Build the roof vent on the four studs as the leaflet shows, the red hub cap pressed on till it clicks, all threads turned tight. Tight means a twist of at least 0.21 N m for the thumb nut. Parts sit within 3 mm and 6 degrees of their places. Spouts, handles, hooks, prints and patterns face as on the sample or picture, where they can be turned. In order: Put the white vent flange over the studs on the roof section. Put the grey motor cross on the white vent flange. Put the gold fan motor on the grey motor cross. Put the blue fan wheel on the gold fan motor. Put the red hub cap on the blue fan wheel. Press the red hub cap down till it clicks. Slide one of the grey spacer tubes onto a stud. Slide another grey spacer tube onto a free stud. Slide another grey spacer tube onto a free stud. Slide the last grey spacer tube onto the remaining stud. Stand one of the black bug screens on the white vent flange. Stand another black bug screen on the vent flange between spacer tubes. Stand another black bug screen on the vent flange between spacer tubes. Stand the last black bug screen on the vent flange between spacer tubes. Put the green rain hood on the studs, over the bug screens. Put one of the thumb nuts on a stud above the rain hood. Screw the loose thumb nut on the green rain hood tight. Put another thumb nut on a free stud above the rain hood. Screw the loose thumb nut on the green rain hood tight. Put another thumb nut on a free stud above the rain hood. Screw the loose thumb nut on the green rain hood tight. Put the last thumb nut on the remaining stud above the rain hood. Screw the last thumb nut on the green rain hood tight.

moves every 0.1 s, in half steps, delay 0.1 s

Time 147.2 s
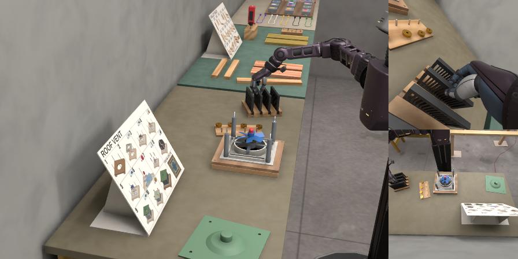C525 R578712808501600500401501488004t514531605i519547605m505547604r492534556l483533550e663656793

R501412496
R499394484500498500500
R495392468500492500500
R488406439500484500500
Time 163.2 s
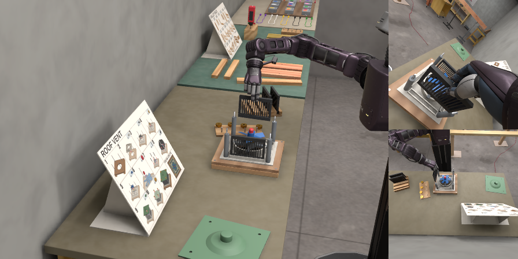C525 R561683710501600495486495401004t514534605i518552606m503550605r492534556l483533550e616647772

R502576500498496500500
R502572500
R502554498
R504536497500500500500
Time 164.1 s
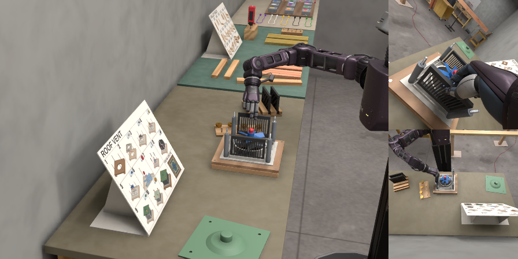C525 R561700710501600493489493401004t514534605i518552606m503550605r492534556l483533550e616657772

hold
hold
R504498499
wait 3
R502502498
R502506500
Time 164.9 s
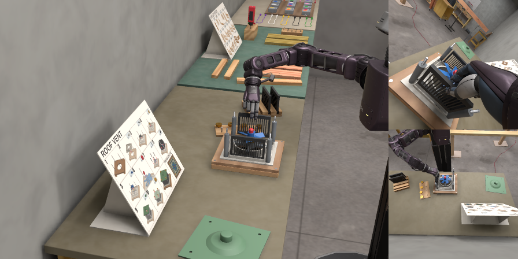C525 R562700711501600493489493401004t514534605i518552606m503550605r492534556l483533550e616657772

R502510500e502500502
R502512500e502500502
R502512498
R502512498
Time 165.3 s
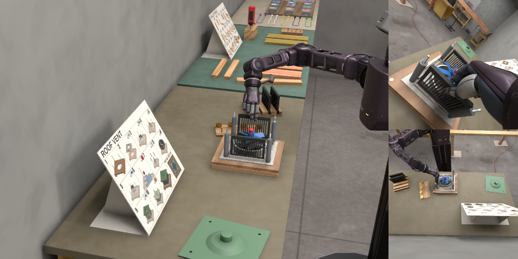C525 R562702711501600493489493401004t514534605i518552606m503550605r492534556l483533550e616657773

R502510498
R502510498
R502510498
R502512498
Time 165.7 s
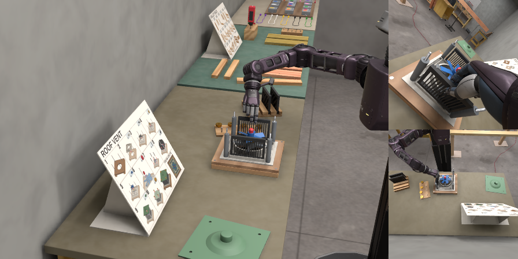C525 R562705711501600493489493401004t514534605i518552606m503550605r492534556l483533550e616658772

R502510498
R502508498
hold
R502504500
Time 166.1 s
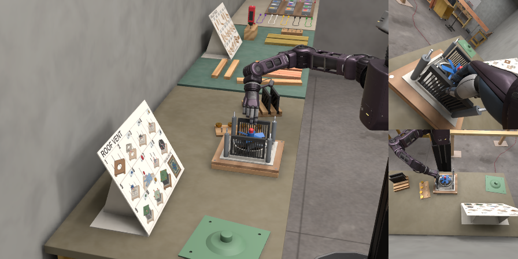C525 R562706711501600493489493401004t514534605i518552606m503550605r492534556l483533550e616659772

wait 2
R502502498t499502499i500494498m501494497
R502500498t500501500i500499500m500499500
Rt500499500i500502500m500502500
R502498498t500498499i499505500m499505500
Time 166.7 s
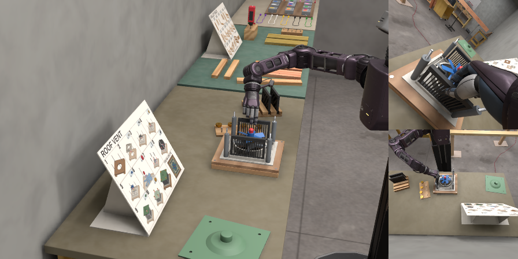C525 R562706711501600493489493401006t514532605i518551606m503550604r492534556l483533550e616659772

R502490498t499491499i500508500m500508500
R502478500500502500500t499490499i501506499m501508500
R499458506500504500500t499493500i502500500m502502501
R497444517500508500500
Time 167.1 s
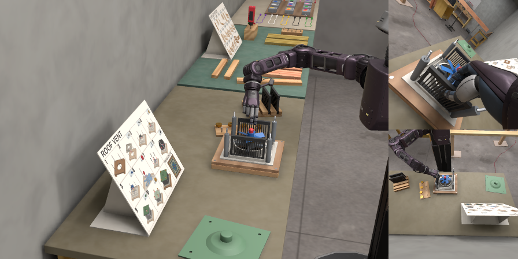C525 R562705711501600493488493401021t513525604i518559606m503558605r492534556l483533550e616658772

R490452540502518500500
R487472561502528500500m501499500e528482526
R485492569502530500500e533490527
R487502561502526500500e528496524
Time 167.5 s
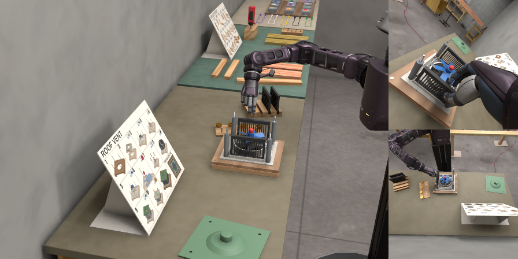C525 R560696718501600494477494403022t513522604i519557606m505557606r492534556l483533550e620654776

R490506542502518500500e518502513
R494504525502512500500e512500510
R498502511
hold
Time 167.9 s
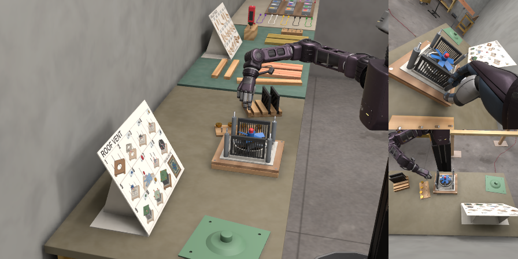C525 R557697728500600494464495407022t513522604i519557606m505557606r492534556l483533550e624654779

hold
hold
B499501495
B494502482
B488505464
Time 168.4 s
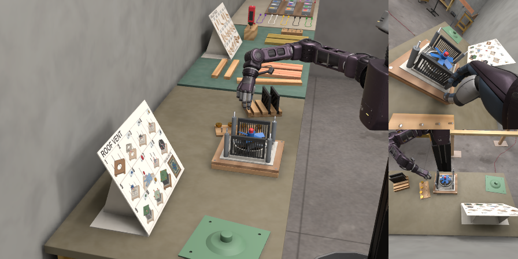C525 R557697729501600495463495407022t513522604i519557606m505557606r492534556l483533550e624654779

B483507449
B480508440
B480508439
B482507446
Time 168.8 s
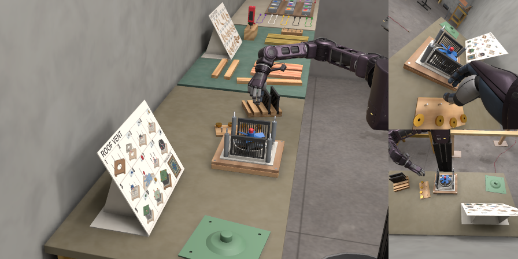C525 R572697743500600495451495413022t513522604i519557606m505557606r492534556l483533550e645654784

B487505460
B493503478
hold
hold
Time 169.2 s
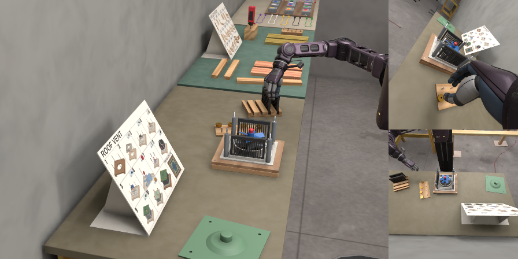C525 R588697755499600495440495420022t513522604i519556606m505557606r492534556l483533550e665654786

hold
hold
hold
R503498508500504500500
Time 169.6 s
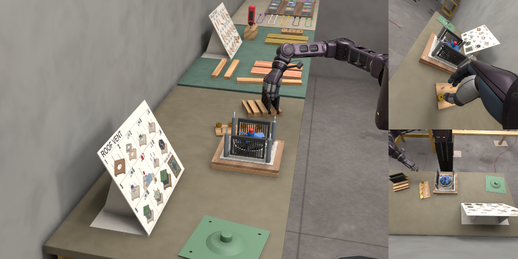C525 R587697755499600495440495420022t513522604i519556606m505557606r492534556l483533550e664654786

R501502522500510500500
R502504548502520500500
R503506568502530500500
R503506585504536499500
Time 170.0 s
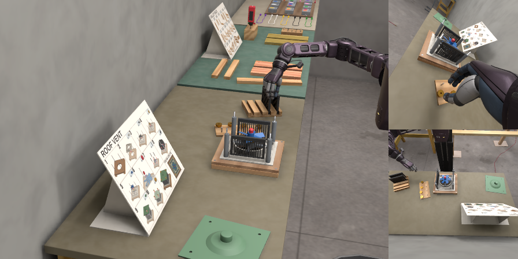C525 R587698759499600495435495424022t513522604i519556606m505557606r492534556l483533550e666654787

R505506592504540497500
R503506597504542497500
R503508597502542500500
R504508599504542499500e515496506
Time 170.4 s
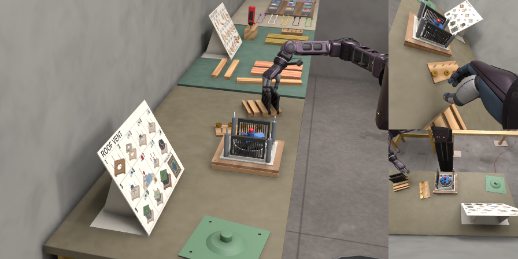C525 R588699777499600497418498443022t513522604i519556606m505557606r492534556l483533550e671655788

R506508598504542499500e509496503
R503510597504542497500e502496500
R503518593504540499500
R502540575504532499500
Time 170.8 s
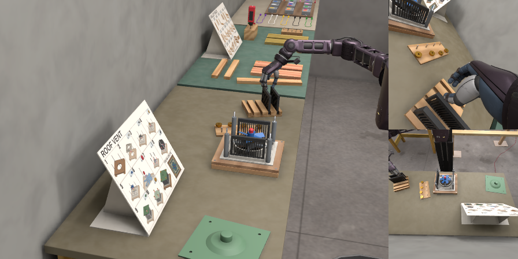C525 R588701797500600498405499469022t513522604i519556606m505557606r492534556l483533550e673654789

R502560552502524500500
R502560526
R501542508
R502520498
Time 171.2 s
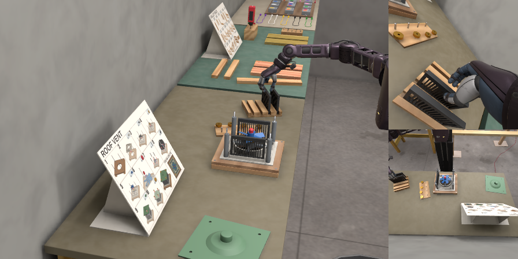C525 R589711809500600499401500486022t513522604i519556606m505557606r492534556l483533550e671658788

hold
R501500496
hold
hold
Rt501514499i499494500m498492500
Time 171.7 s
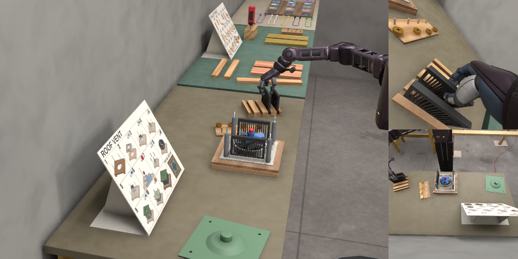C525 R589714810500600500401500486022t513522604i519556606m505557606r492534556l483533550e671659788

Rt501516498i499490498m498490497
Ri499489497m499489496
Rt501509498i499488496m500488494
Rt501515496
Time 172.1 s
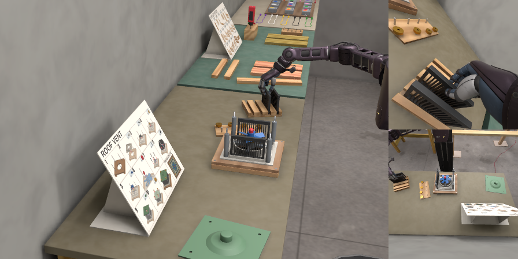C525 R589714810500600500401500486006t513531604i519550605m503550604r492534556l483533550e671659788

Rt502521493i498488495m501488493
Rt502525491i498488495m501488493
R500498498t503526489
Ri499487494
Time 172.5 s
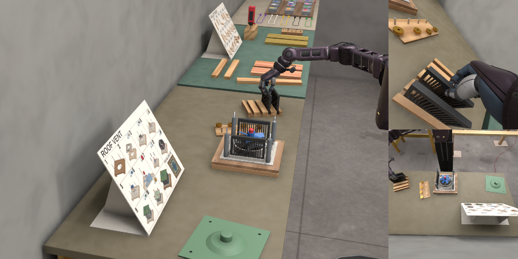C525 R589714810500600500401500486005t513530605i517548605m503547604r492534556l483533550e671659788

hold
hold
R500484498
R499468494
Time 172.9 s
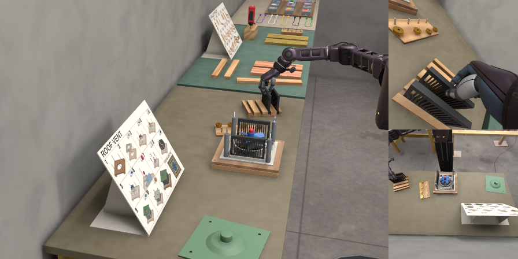C525 R589714810500600500401500486004t512531605i515548604m500547603r492534556l483533550e671659788

R495442483500502500500
R489426467500504500500
R474426437502506500500
R462440413502508500500e491466495
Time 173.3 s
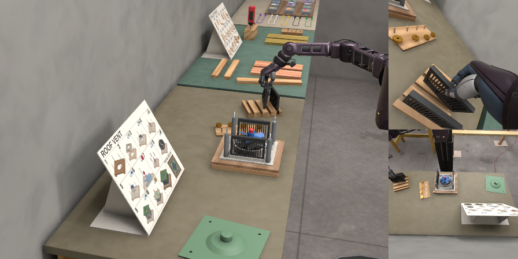C525 R587705807500600500401500487003t514531605i514548604m501545602r492534556l483533550e672655788

R455452396500508498500m502495498e481470493
R452456392498510498500m503492497e470472489
R452460390498510500500m503491496e457472485
R452460390500510500500m502489494
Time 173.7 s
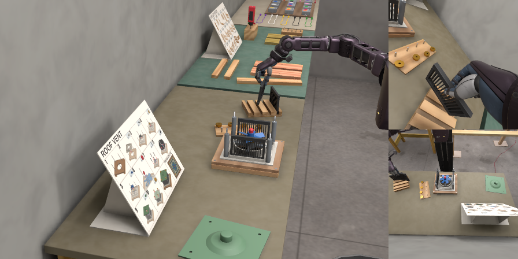C525 R579694789501600500400501492003t516531605i514549604m503545603r492534556l483533550e668650787

R452460390500508500500t498524489m500488492
R454460392500508498500
R452460390498510498500
R452460390500510500500
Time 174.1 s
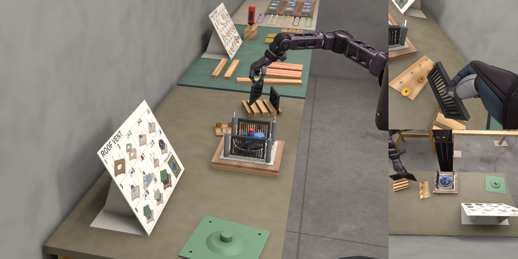C525 R570687768501600500400501498002t517531605i514548604m503543603r492534556l483533550e658644782

R452460392500510500500
R454460392500510500500e434462444
R454460392500510500500
R454460392500508500500
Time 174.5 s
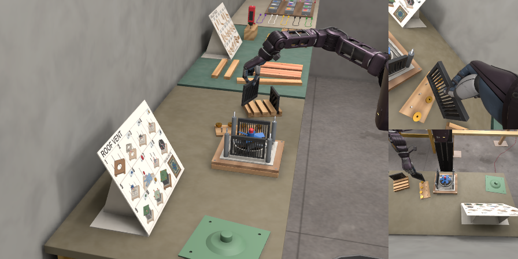C525 R560679747502600499400502506002t518531605i514548604m503543603r492534556l483533550e644638772

R454462392500508500500
R452462390500508500500
R452466388500510500500
R454474388500510500500e443482394
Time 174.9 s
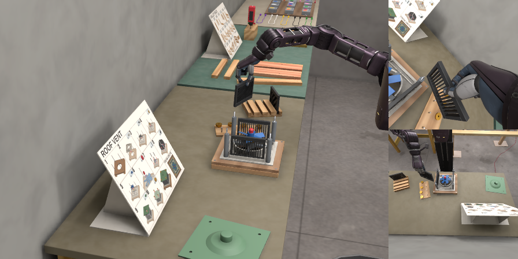C525 R551672726503600499401503511002t518531605i514548604m503543603r492534556l483533550e632633757

R454486386500510500500e450490387
R454500390500510500500e453504380
R461528407500508500500e461522397
R471552430500506500500e474532423
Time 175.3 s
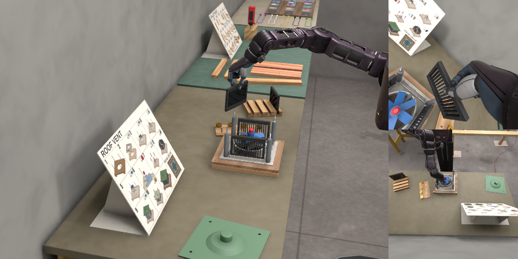C525 R541669704503600499402504518002t518531605i514548604m503543603r492534556l483533550e621631735

R484554460
R493542483
R499520496
hold
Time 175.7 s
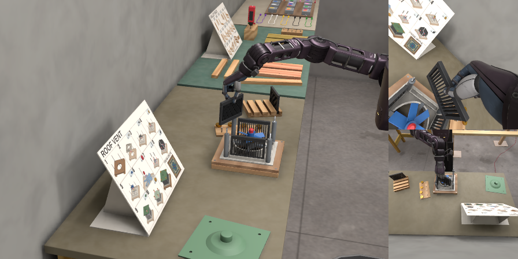C525 R537678695504600499402504521002t518531605i514548604m503543603r492534556l483533550e617637724

hold
hold
R502500500500496500500
R502500500500492500500
R502502500498484500500
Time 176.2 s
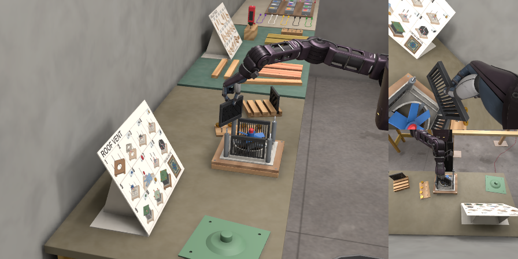C525 R537680695504600499402504520002t518531605i514548604m503543603r492534556l483533550e617637725

R504504499498476498500
R504506501498470498500
R502506502498468498500
R502506500498468500500
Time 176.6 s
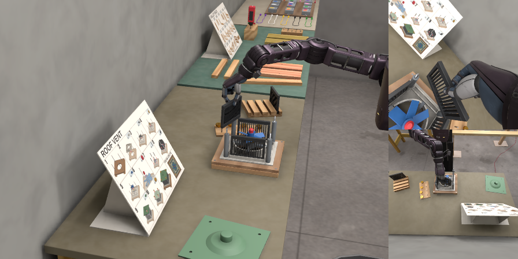C525 R537681695505600498400505506002t518531605i514548604m503543603r492534556l483533550e617639728

R502508502498468500500
R502510500498468498500
R500514502498470498500
R502532500498476498500
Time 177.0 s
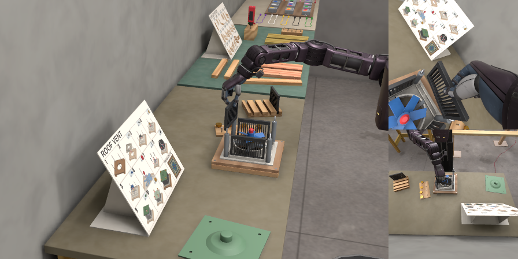C525 R537682696506600498401505484002t518531605i514548604m503543603r492534556l483533550e618642731

R502552500498482500500
R502570500
R502574498e499534504
R503560495
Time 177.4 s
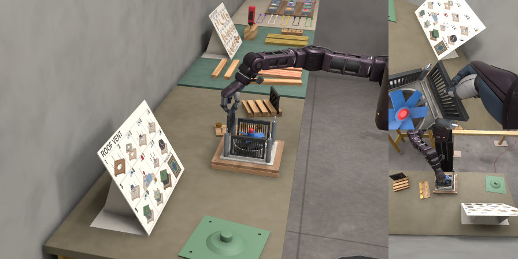C525 R537692696506600497405505471002t518531605i514548604m503543603r492534556l483533550e617649732

R504538497500500500500
R502516498
hold
R502500498
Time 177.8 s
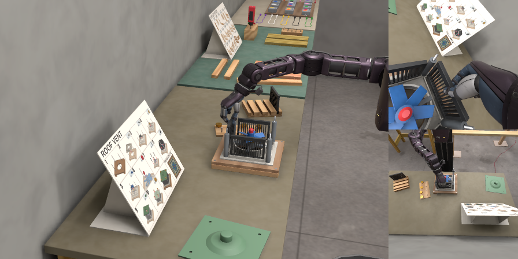C525 R537701696507600497405505471002t518531605i514548604m503543603r492534556l483533550e617653732

hold
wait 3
R502502498
R502508498500498500500
R501512496
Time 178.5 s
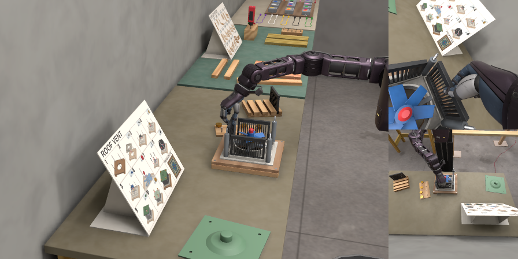C525 R537701696507600497405505471002t518531605i514548604m503543603r492534556l483533550e617653732

R501512496
R502510498
R502510500
R502510500
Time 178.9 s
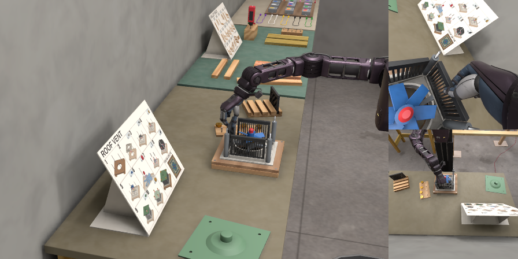C525 R537704696507600497405506470002t518531605i514548604m503543603r492534556l483533550e617655732

R502510498
R502512498
R502512498
R502508498
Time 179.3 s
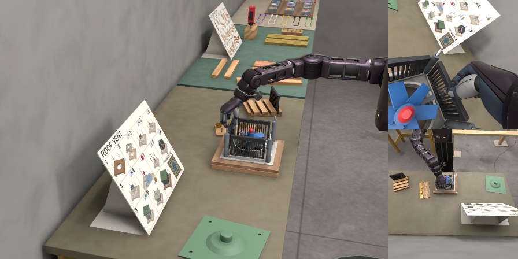C525 R537707696507600497405506470002t518531605i514548604m503543603r492534556l483533550e617656732

Rm501497498
Rm501495496
Rm501493494
Rm500490493
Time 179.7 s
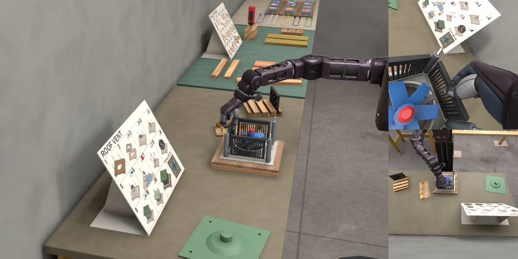C525 R537707696506600497405505470002t518532605i514549604m504544602r492534556l483533550e617657732

Rt497516494i501490496m500493495
R502500498t499504499i500498499m499497499
R502498498t499499500i500503501m498501501
Rt499497499i499504500m499504501
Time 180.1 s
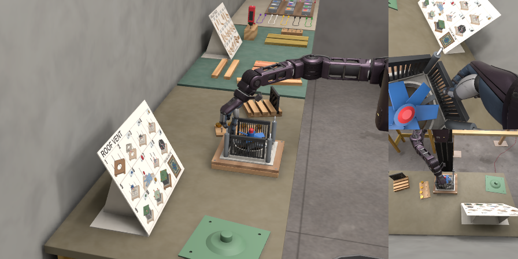C525 R537707696507600497405505470004t519530605i514549604m504544602r492534556l483533550e617657732

R502496498t499492499i499507500m499508501
R502484498t496491499i501510500m500508501
R504466501t496494500i504506501m501507502
R510442513t496499500i505500501
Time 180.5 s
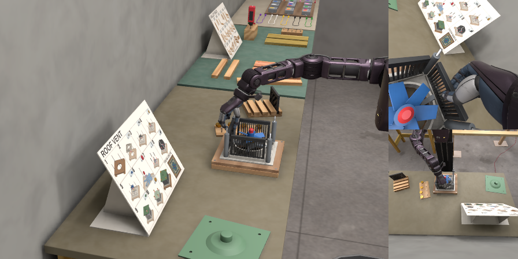C525 R537705696507600497405506470021t516522604i515558605m503552604r492534556l483533550e617656732

R519430527m501503501
R533432555502502500500
R545448578502504500500i501499500e538464589
R552468595500506502500t499500500m501500500e548470600
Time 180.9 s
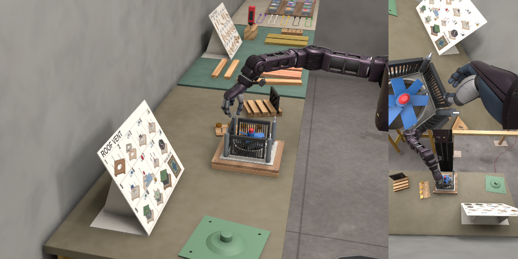C525 R541693703506600498405506471022t513522605i519556606m505556605r492534556l483533550e619649740

R554482601500506502500
R556498600
R556502598502504500500
R556510598502504500500
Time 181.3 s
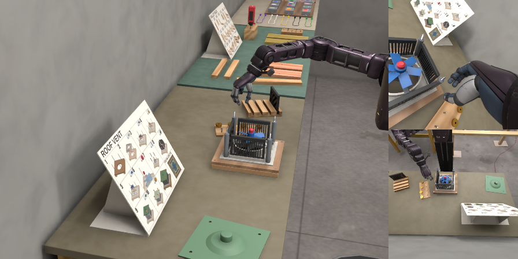C525 R552690723505600498404504474021t513522605i520556606m506556605r492534556l483533550e630645759

R556512598500504500500
R556512598500504502500e569510564
R556512598502506502500e572506557
R556512598e573508551
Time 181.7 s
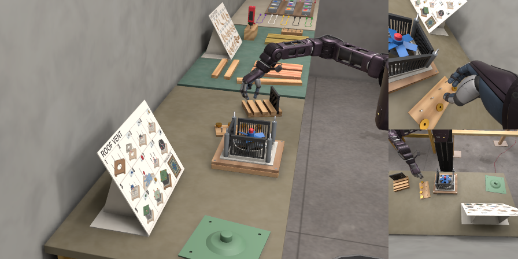C525 R562692743504600498403503477021t513522605i520556606m506556605r492534556l483533550e643648773

R556514598500504500500e572512545
R554514601500504500500e571510539
R556514600502506502500
R556512598502506502500
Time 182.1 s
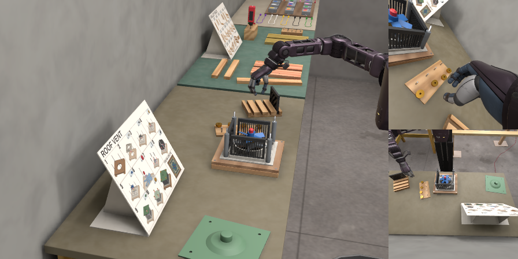C525 R573695764503600499402503480021t513522605i520556606m506556605r492534556l483533550e658650783

R556512596
R554514599502504500500
R554512601502506502500
R554514601
